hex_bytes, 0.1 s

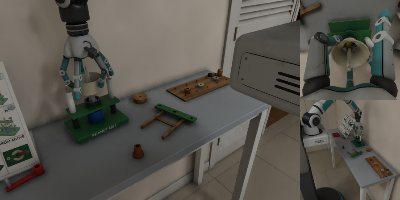R -207 270 606, 0 100 0, -93 0 36, 75, tips 0 -44 146, 97 -31 142, 27 38 146, -27 38 146, -89 -29 145. Base. Camera 1288, -2 49 87, 100 4 0

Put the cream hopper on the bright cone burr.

7FC8018208008008009DB800800800800800800800800800800800800800800800800800800
